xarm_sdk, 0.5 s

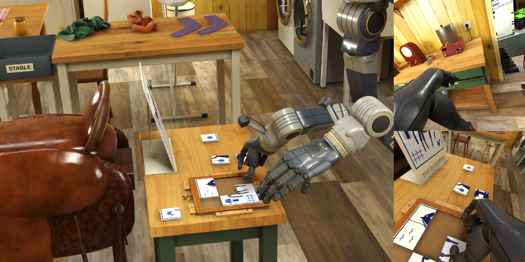R 410 -270 43, 43 -5 -90, -27 -96 -7, 37, tips 14 11 112, 15 83 114, 6 44 67, -10 42 58, -22 41 53. L 511 150 235, 30 -26 -92, -95 -13 -28, 96, tips 15 12 123, 21 -106 124, 4 -106 125, -13 -107 122, -28 -104 102. Base. Camera 1104 1203 931, -33 -85 -42, -93 38 -4
right.set_servo_cartesian([409.6, -270.2, 43.1, -175.4, -25.5, -17.6])
right.set_gripper_position(327)
right.move_thumb(14.0, 11.2, 112.1)
right.move_index(15.4, 82.5, 113.6)
right.move_middle(6.5, 43.9, 66.7)
right.move_ring(-10.4, 42.2, 57.8)
right.move_little(-22.0, 41.1, 52.5)
left.set_servo_cartesian([511.4, 150.4, 234.9, -163.2, -16.6, -87.3])
left.set_gripper_position(850)
left.move_thumb(15.1, 12.0, 123.1)
left.move_index(21.1, -105.6, 124.2)
left.move_middle(4.0, -106.2, 125.3)
left.move_ring(-12.5, -106.9, 121.5)
left.move_little(-28.1, -104.4, 102.2)
base.move(0.0, 0.0, 0.0)

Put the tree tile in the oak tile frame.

right.set_servo_cartesian([387.5, -389.8, 49.5, -178.7, -21.8, -19.9])
right.move_thumb(15.0, 11.2, 113.1)
right.move_index(15.2, 82.5, 113.7)
right.move_middle(6.5, 43.4, 74.4)
right.move_ring(-10.3, 40.5, 64.9)
right.move_little(-21.7, 39.4, 58.7)
left.set_servo_cartesian([511.3, 149.7, 235.0, -163.2, -16.6, -87.2])
